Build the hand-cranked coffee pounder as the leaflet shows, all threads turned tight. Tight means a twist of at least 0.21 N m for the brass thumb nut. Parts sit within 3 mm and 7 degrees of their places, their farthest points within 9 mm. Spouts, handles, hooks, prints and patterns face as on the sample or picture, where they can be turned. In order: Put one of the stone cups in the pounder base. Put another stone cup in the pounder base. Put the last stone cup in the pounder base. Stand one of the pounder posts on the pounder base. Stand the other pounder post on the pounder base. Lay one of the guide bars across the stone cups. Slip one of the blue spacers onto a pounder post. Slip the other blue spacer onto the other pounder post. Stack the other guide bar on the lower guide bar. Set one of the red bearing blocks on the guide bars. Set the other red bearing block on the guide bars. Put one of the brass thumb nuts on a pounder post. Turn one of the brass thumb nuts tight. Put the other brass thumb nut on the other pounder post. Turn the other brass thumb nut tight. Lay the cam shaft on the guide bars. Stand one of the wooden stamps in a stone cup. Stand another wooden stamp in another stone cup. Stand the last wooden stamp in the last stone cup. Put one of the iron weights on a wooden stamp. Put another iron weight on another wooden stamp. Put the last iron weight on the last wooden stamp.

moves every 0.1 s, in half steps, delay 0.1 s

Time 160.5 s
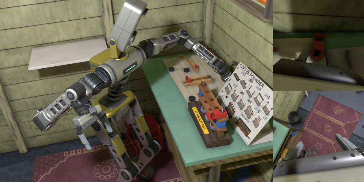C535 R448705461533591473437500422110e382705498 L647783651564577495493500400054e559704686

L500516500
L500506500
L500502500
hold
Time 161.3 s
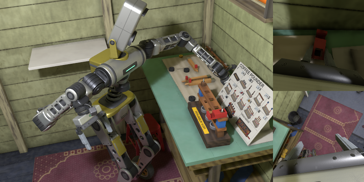C535 R448705461533591473437500422110e382705498 L647788651565576495493499400035e560706684

L500500500500500500490
L500500500500500500490
hold
hold
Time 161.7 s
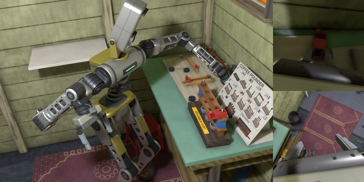C535 R448705461533591473437500422110e382705498 L647788651564576495493500400035e560706684

hold
hold
L500490500
L500476500
L500456500
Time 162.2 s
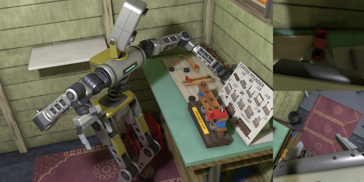C535 R448705461533591473437500422110e382705498 L647787651564577495493500400035e560706685

L500438500
L500426500
L500420500
L500418500
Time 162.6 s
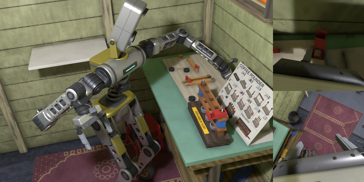C535 R448705461533591473437500422110e382705498 L647774651564577495493500400035e557702689

L500420500
L500420500
L500418500
L494416499
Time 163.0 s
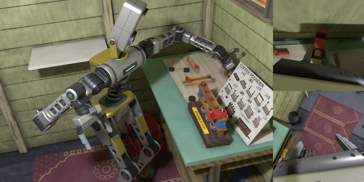C535 R448705461533591473437500422110e382705498 L647756651564577495493500400035e553700693

L488414497
L474410492
L461406489
L453404488
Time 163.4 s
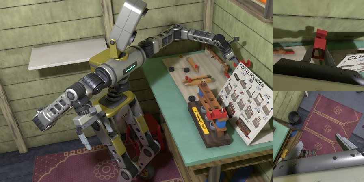C535 R448705461533591473437500422110e382705498 L644737651564577495493500400035e551698696

L449404486
L450410488
L456420489500498500500
L467442490
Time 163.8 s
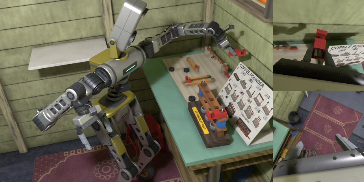C535 R448705461533591473437500422110e382705498 L633716648564576495493500400035e548697698

L480464493500500500500
L490482497
hold
hold
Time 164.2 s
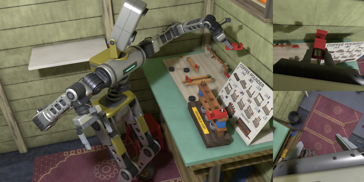C535 R448705461533591473437500422110e382705498 L628707647564576496494500400035e549696697

hold
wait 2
R500490500e500490500 L500490500e500490500
R500474500e500474500 L500474500e500474500
R500458500e500460500 L500458500e502462499
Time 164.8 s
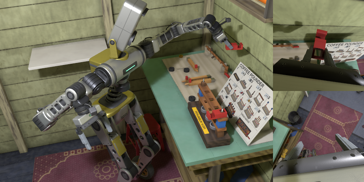C535 R448704461533591473437500422110e382704498 L628706647564576496494500400035e549696697

R500452500e502454499 L500452500e503458498
R500452500e502454499 L500452500e503458498
R500458500e500458500 L500456500e502460499
R500470500e498468501 L500470500e497462502
